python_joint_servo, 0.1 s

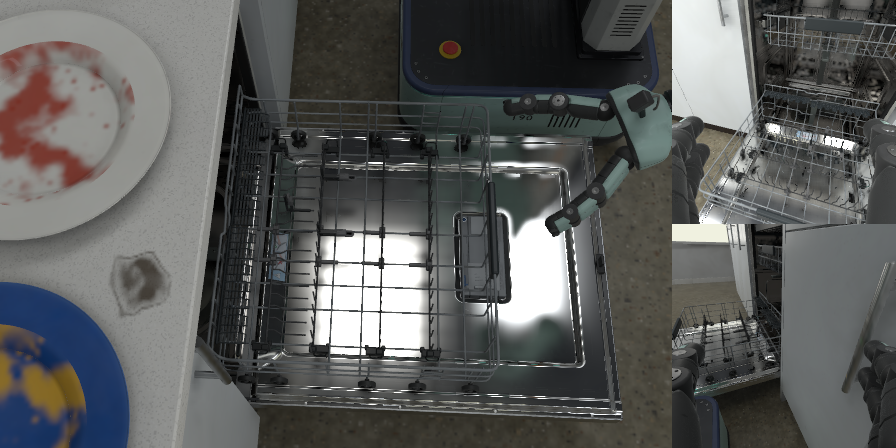R joints 81 89 35 125 25 11 -79, 397 -65 611, 36 89 -27, 92 -39 -4, 152, tips 0 -92 177, 15 90 178, -15 90 178. L joints 113 53 -5 115 55 94 -120, 102 630 655, 89 23 -39, 29 -95 9, 152, tips 0 92 177, 15 -91 178, -15 -91 178. Torso joints 416. Camera 335 1126 1540, 5 -41 -91, -100 -5 -3
right.servo_j([1.408, 1.562, 0.608, 2.177, 0.438, 0.193, -1.379])
right.gripper.move(0.152)
right.move_thumb(0.000, -0.092, 0.177)
right.move_index(0.015, 0.090, 0.178)
right.move_middle(-0.015, 0.090, 0.178)
left.servo_j([1.967, 0.928, -0.084, 1.999, 0.964, 1.633, -2.096])
left.gripper.move(0.152)
left.move_thumb(0.000, 0.092, 0.177)
left.move_index(0.015, -0.091, 0.178)
left.move_middle(-0.015, -0.091, 0.178)
torso.move(0.416)

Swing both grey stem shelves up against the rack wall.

right.servo_j([1.435, 1.564, 0.594, 2.199, 0.426, 0.184, -1.390])
left.servo_j([1.881, 0.953, -0.077, 2.004, 1.068, 1.557, -2.113])
